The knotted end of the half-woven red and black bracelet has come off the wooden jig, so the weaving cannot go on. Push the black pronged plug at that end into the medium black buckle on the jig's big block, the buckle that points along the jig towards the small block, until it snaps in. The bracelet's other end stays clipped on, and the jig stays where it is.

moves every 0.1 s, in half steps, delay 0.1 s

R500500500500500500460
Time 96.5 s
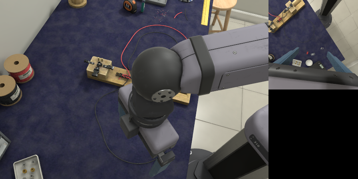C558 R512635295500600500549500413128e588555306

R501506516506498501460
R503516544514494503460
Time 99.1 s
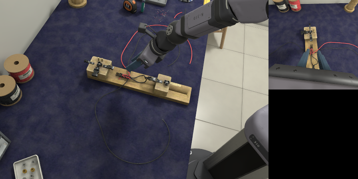C558 R512689394457588519545503589036e582569346

R498506502501484494500
R498504502500490498500
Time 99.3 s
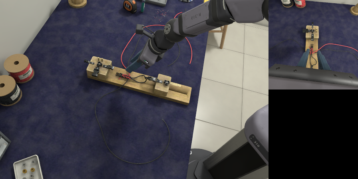C558 R511690394458589516537501593036e581571348

hold
hold
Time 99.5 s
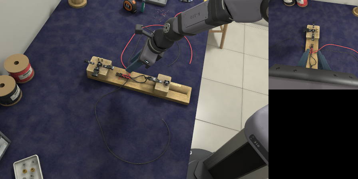C558 R511691394458590515534501594036e581571349

hold
hold
R488520499500498498500
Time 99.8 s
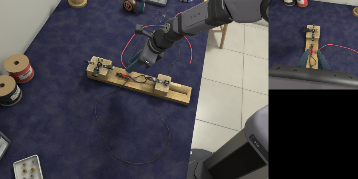C558 R511691394458590515534501594036e581571349

R478540499
R474554498500498500500
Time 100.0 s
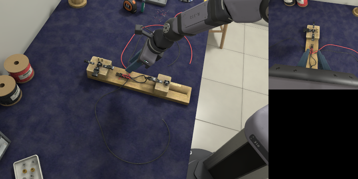C558 R511692394458590515533500594036e580573349

R475556501
R482550500
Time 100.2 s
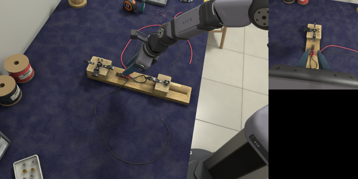C558 R508696394459590514533500594036e577577350

R487540501
R491526502
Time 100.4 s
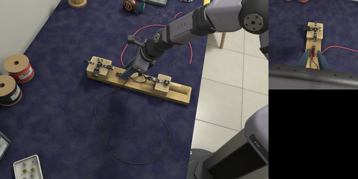C558 R506704394458590514532500595036e574582352

R496516501
R498508502
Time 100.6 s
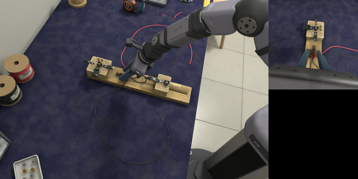C558 R505706394458590514532500595036e573584353

hold
hold
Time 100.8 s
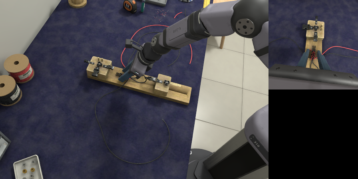C558 R504708394458590514532500595036e572585353

R500500500
R500500500500498500500
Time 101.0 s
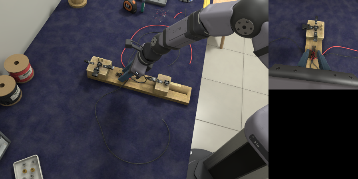C558 R504708394458590514532500595036e572585353

hold
R500500500500500500500
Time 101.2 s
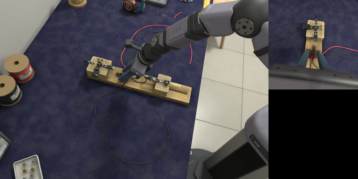C558 R504708394458590514532500595036e572585353

hold
R500500498500500500464
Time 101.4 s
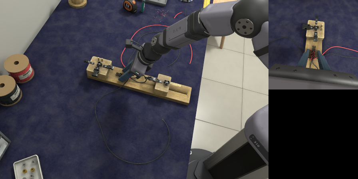C558 R504708394458590514532500595036e572585353

R500500500
hold
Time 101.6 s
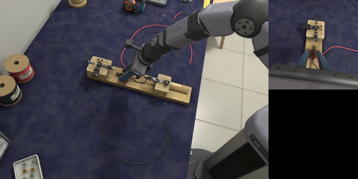C558 R504708394458590514532500595036e572585353

hold
R500498500
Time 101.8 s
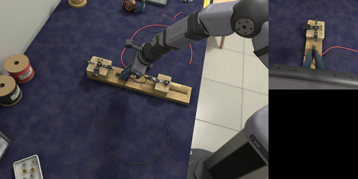C558 R504708394458590514532500595014e572585353

R500490498501498506500
R500482498501498513500
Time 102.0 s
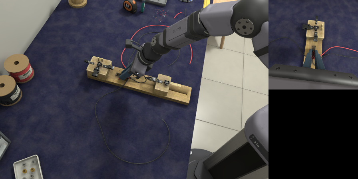C558 R504708394458590514532500595013e572585353

R502482500501496515500
R502486502501496516500
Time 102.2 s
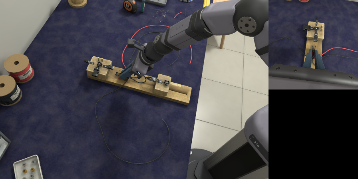C558 R504706394454587514531501595013e574584353

R502488502501496516500
R499488504502496517500
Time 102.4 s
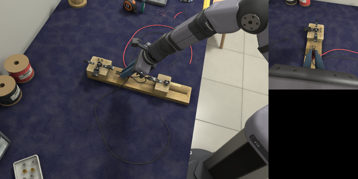C558 R504704394448585513530503595013e575583354

R497488505502496519500
R497488505502496521500
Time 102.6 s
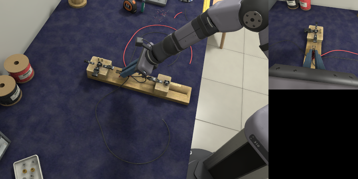C558 R504703394444582513529504596013e576582355

R497492503501496515500
R495496503503498507500
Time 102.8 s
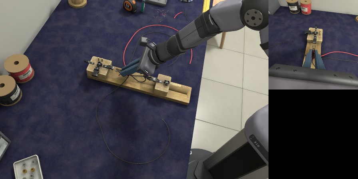C558 R504702395438578513527505596013e578582357

R496500501502500502500
R498500500
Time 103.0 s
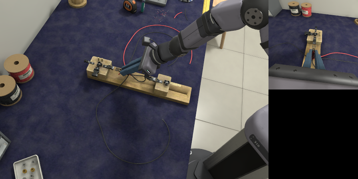C558 R503701395434574513526505597013e578583357

hold
hold
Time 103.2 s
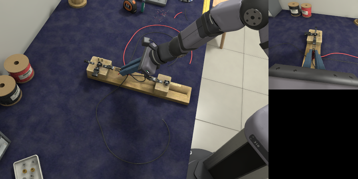C558 R503701395434574514526505596013e578583357

hold
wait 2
R494498501500500502500
